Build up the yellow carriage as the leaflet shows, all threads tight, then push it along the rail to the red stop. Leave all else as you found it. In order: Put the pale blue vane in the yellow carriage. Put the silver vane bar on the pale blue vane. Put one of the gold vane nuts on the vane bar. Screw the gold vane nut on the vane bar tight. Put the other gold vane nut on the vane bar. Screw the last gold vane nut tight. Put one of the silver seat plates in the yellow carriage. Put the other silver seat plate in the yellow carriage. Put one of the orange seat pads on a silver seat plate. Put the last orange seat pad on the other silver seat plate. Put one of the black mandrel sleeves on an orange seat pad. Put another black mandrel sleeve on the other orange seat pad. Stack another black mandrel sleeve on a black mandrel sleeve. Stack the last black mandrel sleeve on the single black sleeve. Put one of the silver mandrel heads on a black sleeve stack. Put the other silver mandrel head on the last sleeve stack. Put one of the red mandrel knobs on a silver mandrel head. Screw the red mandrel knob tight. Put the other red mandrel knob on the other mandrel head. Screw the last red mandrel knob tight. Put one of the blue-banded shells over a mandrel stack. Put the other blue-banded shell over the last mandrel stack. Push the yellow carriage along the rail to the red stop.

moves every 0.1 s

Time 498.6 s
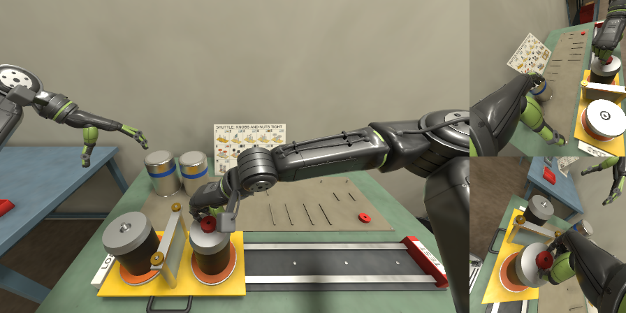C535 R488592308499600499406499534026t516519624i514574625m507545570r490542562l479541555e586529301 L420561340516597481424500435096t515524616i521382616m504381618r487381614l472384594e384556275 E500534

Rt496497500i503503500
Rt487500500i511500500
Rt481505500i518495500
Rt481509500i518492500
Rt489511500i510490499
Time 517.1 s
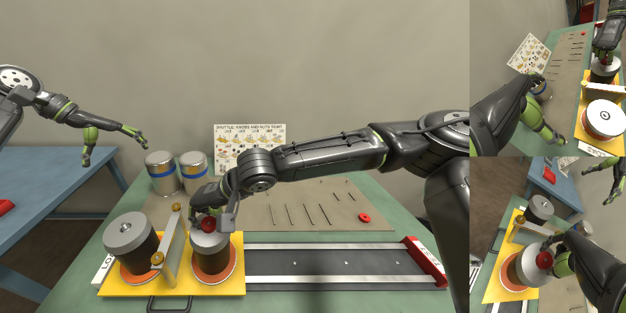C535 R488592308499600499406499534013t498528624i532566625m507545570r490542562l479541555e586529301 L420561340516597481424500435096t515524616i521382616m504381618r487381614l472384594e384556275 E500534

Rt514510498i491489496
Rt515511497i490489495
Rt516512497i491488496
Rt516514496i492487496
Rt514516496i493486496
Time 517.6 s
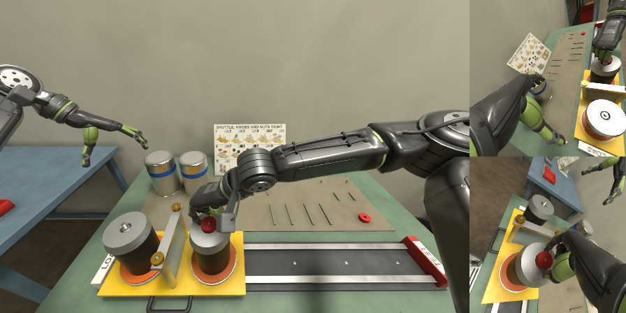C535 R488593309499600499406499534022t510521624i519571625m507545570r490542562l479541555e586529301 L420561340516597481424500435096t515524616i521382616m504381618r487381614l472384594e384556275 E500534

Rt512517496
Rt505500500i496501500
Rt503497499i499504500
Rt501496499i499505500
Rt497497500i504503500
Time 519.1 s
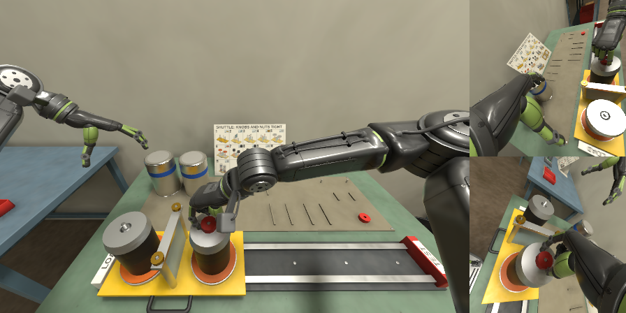C535 R488593309499600499406499534014t499527624i531566625m507545570r490542562l479541555e586529301 L420561340516597481424500435096t515524616i521382616m504381618r487381614l472384594e384556275 E500534

Rt515510497i490489495
Rt515512497i490488495
Rt515513496i491487495
Rt514515496i493486496
Rt512516496i495485497
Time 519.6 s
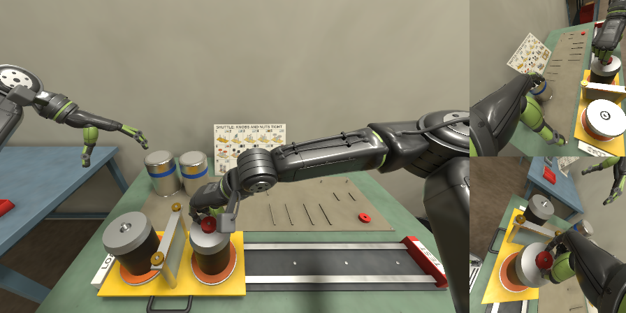C535 R488593308499600499406499534022t512521624i518571625m507545570r490542562l479541555e586529301 L420561340516597481424500435096t515524616i521382616m504381618r487381614l472384594e384556275 E500534

hold
Rt503498499i497503500
Rt501495500i498505500
Rt499496500i501505500
Rt492498500i508502500
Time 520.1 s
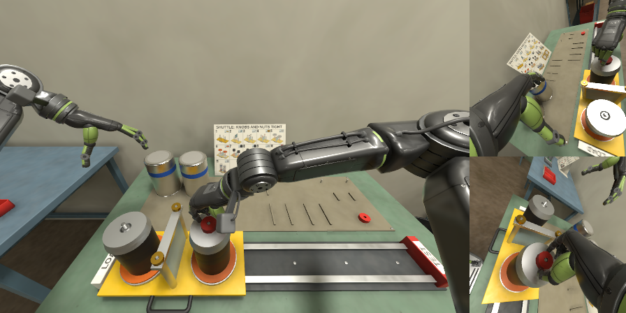C535 R488593308499600499406499534029t515517624i515576625m507545570r490542562l479541555e586529301 L420561340516597481424500435096t515524616i521382616m504381618r487381614l472384594e384556275 E500534

Rt483503500i516497500
Rt480508500i519492500
Rt485510500i514491500
Rt496512500i504489499
Rt507515499i495486497
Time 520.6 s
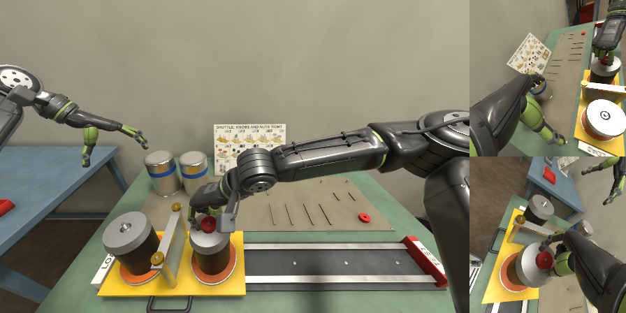C535 R488593308499600499406499534013t495528624i534565625m507545570r490542562l479541555e586529301 L420561340516597481424500435096t515524616i521382616m504381618r487381614l472384594e384556275 E500534

Rt512516499i491484496
Rt513510500i492488497
Rt513509500
Rt514509499i491489496
Rt515510498i491489496
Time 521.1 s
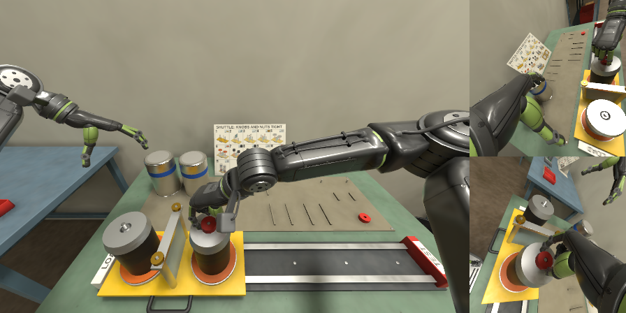C535 R488593308499600499406499534015t500526625i530567626m507545570r490542562l479541555e586529301 L420561340516597481424500435096t515524616i521382616m504381618r487381614l472384594e384556275 E500534

Rt515511497i490489495
Rt516513496i491488495
Rt515514496i491487496
Rt514516496i493486496
Rt512517496
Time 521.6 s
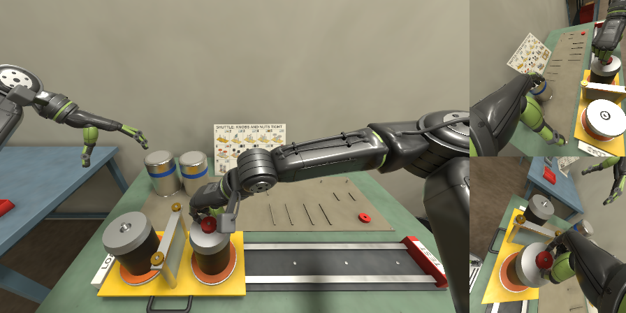C535 R488593308499600499406499534022t512521624i516571625m507545570r490542562l479541555e586529301 L420561340516597481424500435096t515524616i521382616m504381618r487381614l472384594e384556275 E500534

Rt505499500i497501500
Rt503496499i498505500
hold
Rt495498500i504503500
R501500499t486501500i513499500
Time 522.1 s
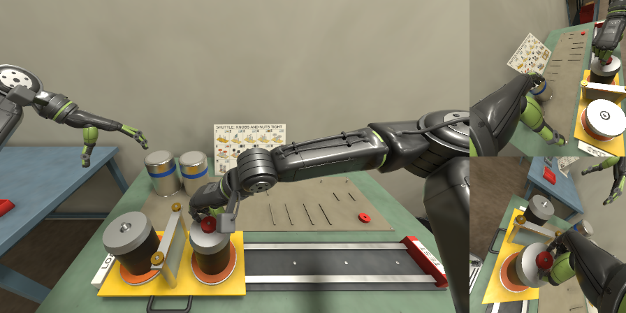C535 R488593308499600499406499534029t513517624i516576625m507545570r490542562l479541555e586529301 L420561340516597481424500435096t515524616i521382616m504381618r487381614l472384594e384556275 E500534

Rt480506500i519494500
Rt482509500i518491500
Rt492511500i508490499
Rt503514500i498487498
Rt511516499i492485496
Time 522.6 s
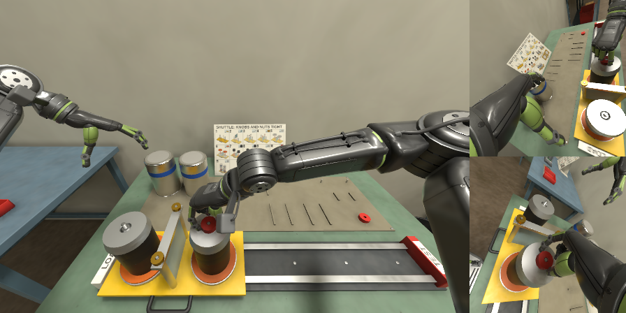C535 R488593308499600499406499534011t495529624i534565625m507545570r490542562l479541555e586529301 L420561340516597481424500435096t515524616i521382616m504381618r487381614l472384594e384556275 E500534

Rt514511500i492488497
hold
Rt513509499i491489496
Rt514510498i491489496
Rt515510498i490489496
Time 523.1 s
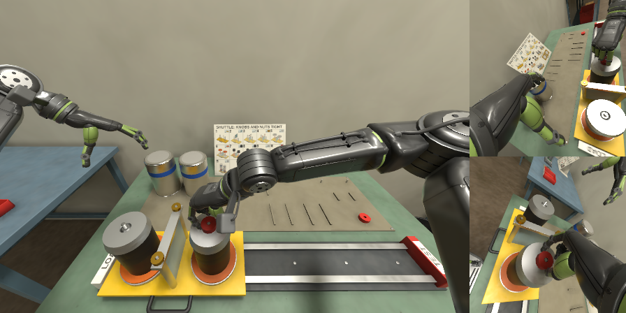C535 R488593308499600499406499534016t500525624i529567625m507545570r490542562l479541555e586529301 L420561340516597481424500435096t515524616i521382616m504381618r487381614l472384594e384556275 E500534

Rt516512497i490488496
Rt517513497i491488496
Rt516515496i492487496
Rt515516496
Rt509500500i495501500
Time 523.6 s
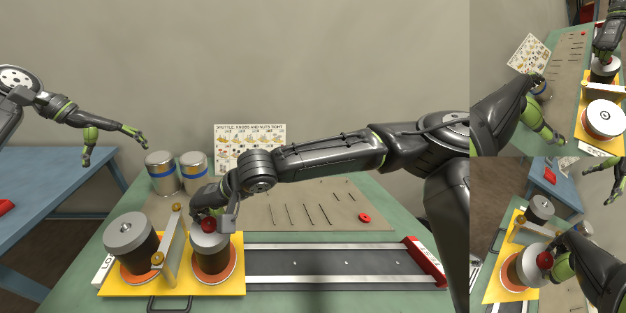C535 R488593308499600499406499533022t509521624i516571625m507545570r490542562l479541555e586530301 L420561340516597481424500435096t515524616i521382616m504381618r487381614l472384594e384556275 E500534

Rt508498500i497504500
Rt506496500i497506500
Rt500497500i501504500
Rt490499500i509501500
Rt482504500i517495500
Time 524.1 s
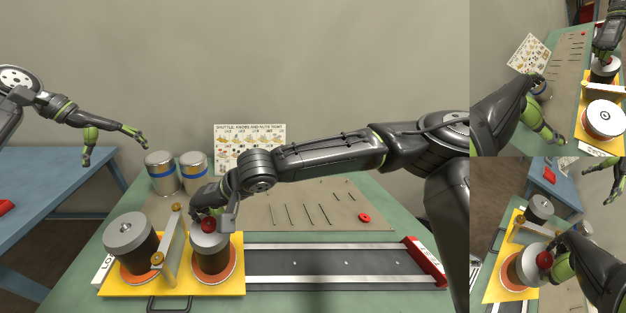C535 R488593308499600499406499534029t510517624i519576625m507545570r490542562l479541555e586529301 L420561340516597481424500435096t515524616i521382616m504381618r487381614l472384594e384556275 E500534

Rt480509500i519491500
Rt487510500i512490500
Rt499513500i502489499
Rt509516499i494486497
Rt512516499i492485496
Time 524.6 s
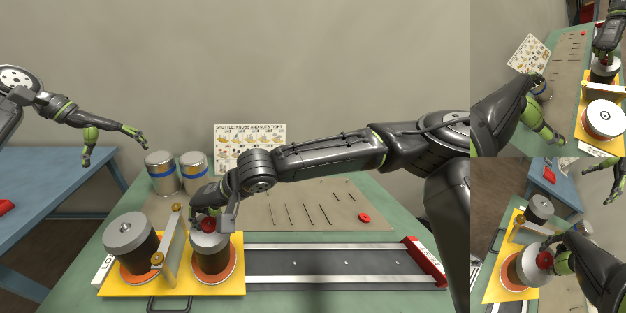C535 R488593308499600499406499534010t496529624i533565625m507545570r490542562l479541555e586529301 L420561340516597481424500435096t515524616i521382616m504381618r487381614l472384594e384556275 E500534

Rt513510500i492488497
Rt514509499i492488496
Rt515509499i491489496
Rt516509498i490489495
Rt518509498i490489496
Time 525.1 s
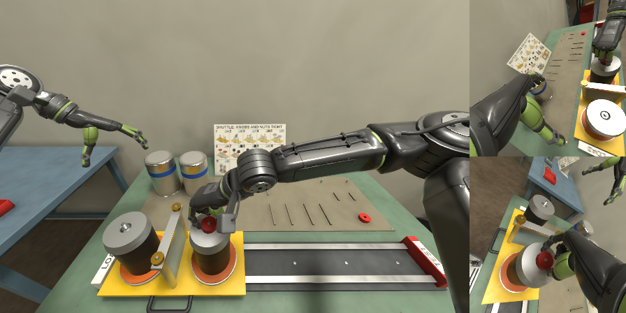C535 R487593308499600499406499533013t497528623i528567625m507545570r490542562l479541555e586530301 L420561340516597481424500435096t515524616i521382616m504381618r487381614l472384594e384556275 E500534

Rt519510498i490488496
Rt520511497i491488496
Rt520512497i492487496
hold
Rt514510499i498489498
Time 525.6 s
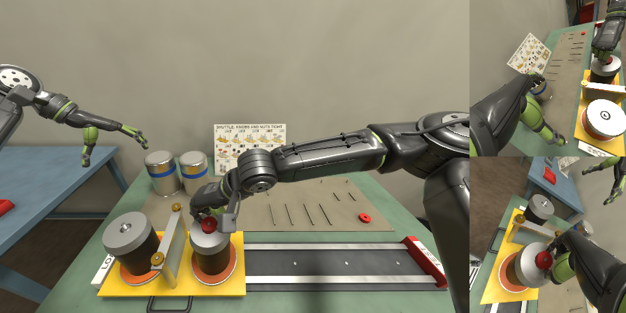C535 R488593309499600499406499533019t505524623i515570625m507545570r490542562l479541555e586530301 L420561340516597481424500435096t515524616i521382616m504381618r487381614l472384594e384556275 E500534

Rt513500501i499499500
Rt511493501i498506500
Ri498506500
Rt505496500
Rt500498500i500502500
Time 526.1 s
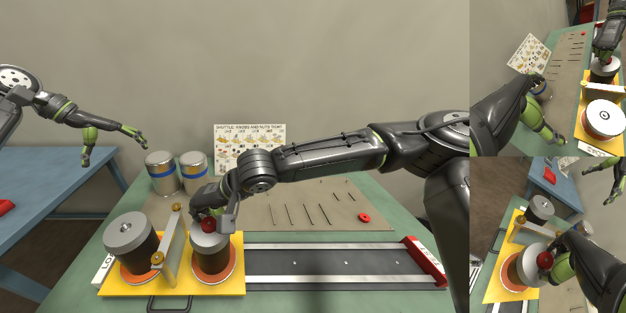C534 R487593308499600499406499534029t515517624i514576625m507545570r490542562l479541555e586529301 L420561340516597481424500435096t515524616i521382616m504381618r487381614l472384594e384556275 E500534

Ri501500500
Rt500501500i500499500
Rt500500501i501500500m500499502r500500501
Rm500499504r500500502l500498503
Rm500499504
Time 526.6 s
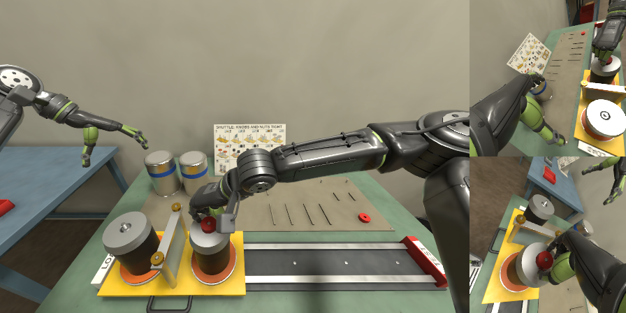C535 R488593308499600499406499534029t515516625i515577625m507544572r490542563l479540557e586529301 L420561340516597481424500435096t515524616i521382616m504381618r487381614l472384594e384556275 E500534

R501499499500501500500t500499500i500501500r500500502
R501499499500505500500r500500502l500500502
R502499498501508499500
R502499498501509499500r500499501
R501499499501507500500r500499501
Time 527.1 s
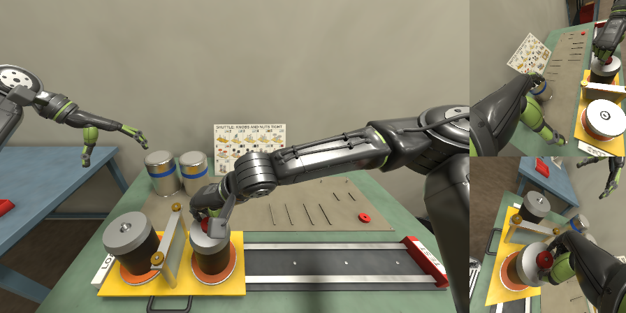C535 R488593308500600500410500545030t515516624i515577625m507544574r490541565l478539559e585527301 L420561340516597481424500435096t515524616i521382616m504381618r487381614l472384594e384556275 E500534

R501499499501504500500
hold
hold
Rt500504500i500497500
Rt500512500i500488500
Rt500512500
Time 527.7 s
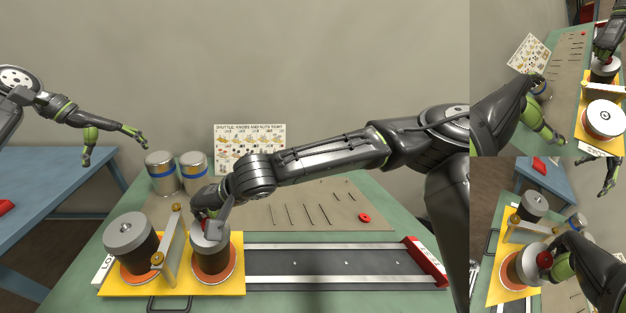C535 R488593308500600501411500547023t515521625i514573626m507544574r490540566l478539560e584527301 L420561340516597481424500435096t515524616i521382616m504381618r487381614l472384594e384556275 E500534

Rt500511500i500495500
Rt501510498i502489498m500500499r500500499l501500499
Rt502524493i504476493m500500497r500500497l501500497
Rt504535486i506464486
R501499499t504535486m500500497r500500497
Rt504538486i506462485m500500497r500500497l501500498
Rm500500497l501501498
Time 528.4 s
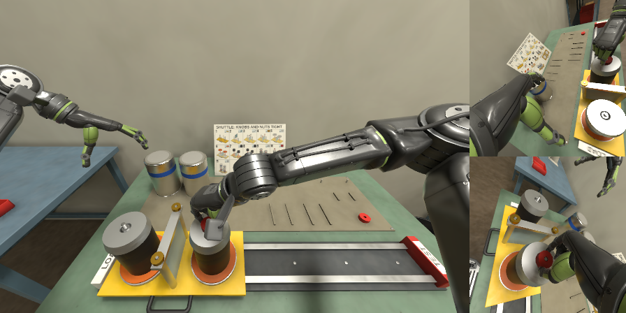C535 R488593308500600500412500547020t515523624i516572626m507544570r490540562l479539556e584527301 L420561340516597481424500435096t515524616i521382616m504381618r487381614l472384594e384556275 E500534

Rm500500497r500500497l501501498
Rm500500497r500500497l500500498
R502499499499503500500
R502499498499507500500t504538485m500500497r500501497l500500498
R501499498500509500500
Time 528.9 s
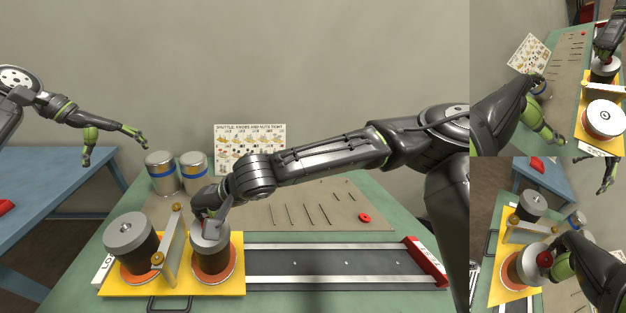C535 R488593308500600500414500551020t513523624i514572625m507544566r490540558l479540553e584526301 L420561340516597481424500435096t515524616i521382616m504381618r487381614l472384594e384556275 E500534

R501499499500509500500
R502499499500509500500t507537486m500501498r499501499l500501499
R502499499500510500500
R502499500500510500500t510537486r499501499
R502499500500510500500e492492499
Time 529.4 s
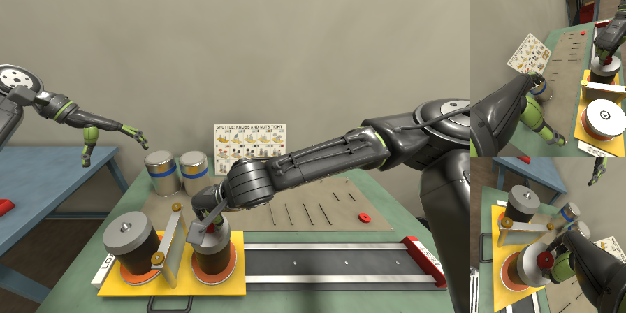C535 R488593308499600499423500564020t509523624i516572626m507545563r490542557l478541552e582525301 L420561340516597481424500435096t515524616i521382616m504381618r487381614l472384594e384556275 E500534

R502499500500510500500t513537486r500501499l500501499
R502499500500510499500
R502499500500508499500t515537486
R502499500500506500500
R503499500500505500500t517538485i504463485
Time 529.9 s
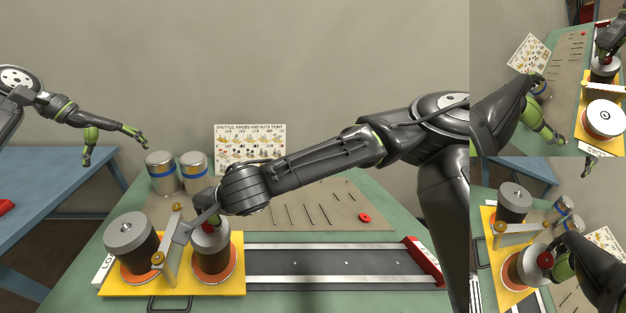C535 R488593308499600500433500574020t507523624i517571626m507545563r490543556l478542551e578523301 L420561340516597481424500435096t515524616i521382616m504381618r487381614l472384594e384556276 E500534

R503499500500505499500
R502499500500505499500
R502499499500505500500t518538485
R502499499500505500500
R502499499500505499500t520538485
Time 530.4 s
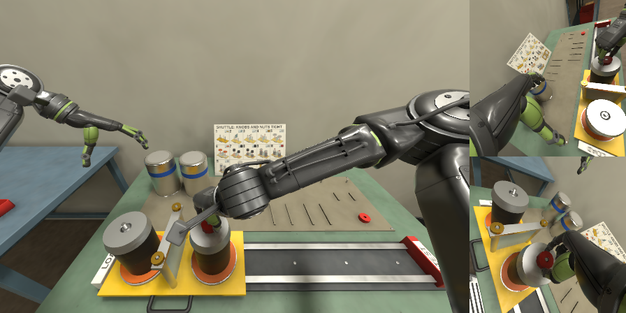C535 R488593308499600500437500578020t508523624i519572626m507545563r490543556l478542551e577522301 L420561340516597481424500435096t515524616i521382616m504381618r487381614l472384594e384556275 E500534

R502499499500505499500
R502499499500504500500
R501499499500504500500t519539484
R501500499500505500500
R501499498500505500500
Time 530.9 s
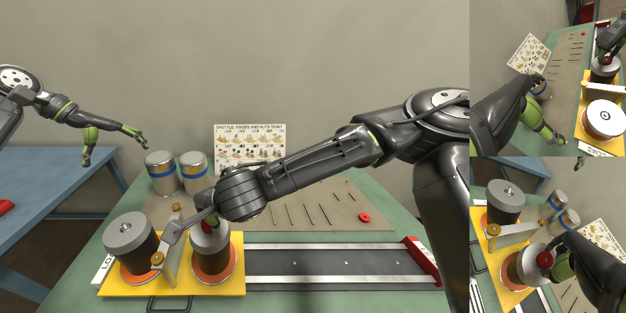C535 R488593308499600500442499581020t510523624i519572626m507545563r490543556l478542551e575522301 L420561340516597481424500435096t515524616i521382616m504381618r487381614l472384594e384556275 E500534

R501499499500500500500t520539484
hold
hold
hold
hold
Rt516534488i502465486
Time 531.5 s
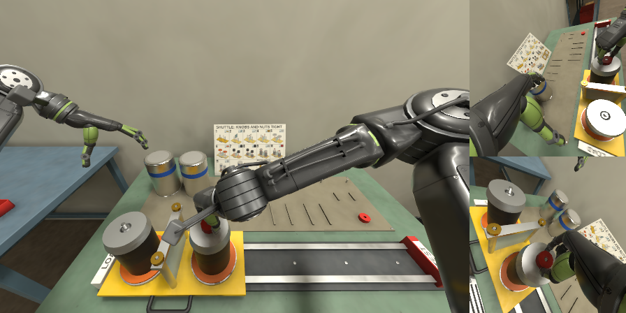C535 R488593308499600500440499580021t512523624i519572626m507545563r490543556l478542551e576522301 L420561340516597481424500435096t515524616i521382616m504381618r487381614l472384594e384556275 E500534

Rt508515497i499485496
Rt500499500i501501500
Rt501498500i502503500
Rt501496499i501505500
Rt503489499i499510500m500499504r500500503l500499503
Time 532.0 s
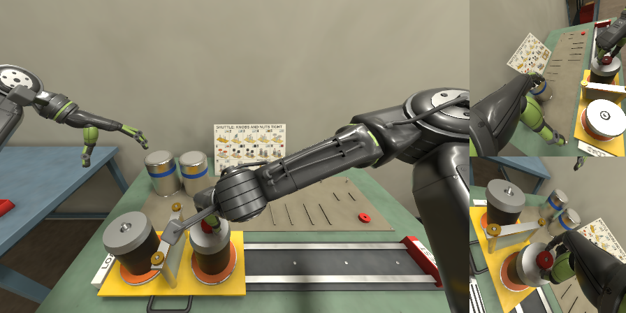C535 R488593308499600500441500581026t511519624i519576626m507545563r490543556l478542551e576522301 L420561340516597481424500435096t515524616i521382616m504381618r487381614l472384594e384556275 E500534

Rt504491500i498510500m500498507r500499504
Rt503495501i497503500m500499509r500498507l501498506
Rt502501501i498498500l500499503
Rm499501504r500500504l500500503
Ri499498500m499500503r500500502l500500502
Rr500500502
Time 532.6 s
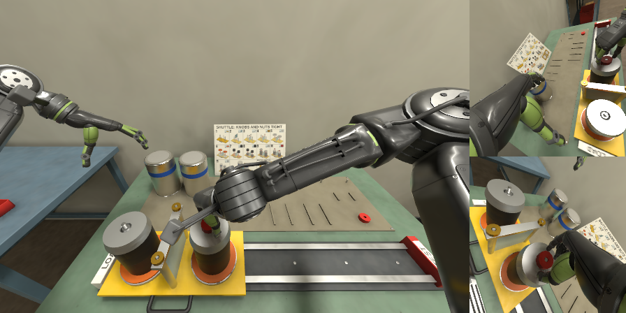C535 R488593308499600500442500581033t515513625i515580626m506543574r490541564l478540557e575522301 L420561340516597481424500435096t515524616i521382616m504381618r487381614l472384594e384556275 E500534

Rt500501500m500500501r500500502
Rr500500502l501500501
hold
R501498499t500498500i500502500
R501490499l500499501
R502481499
R511482501500501500500
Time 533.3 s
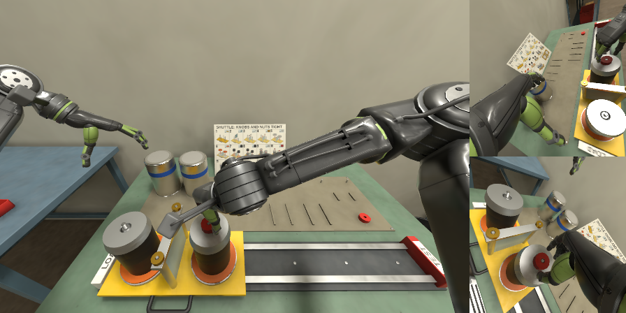C535 R488588309499600500442499581035t515512625i515581626m506543574r490541566l478539559e577520300 L420561340516597481424500435096t515524616i521382616m504381618r487381614l472384594e384556275 E500534

R522489504500503500500
R535500508500505500500e531502490
R545510511500506500500e539509489
R550516513500507500500e542515487
R550517513500508500500e542517485
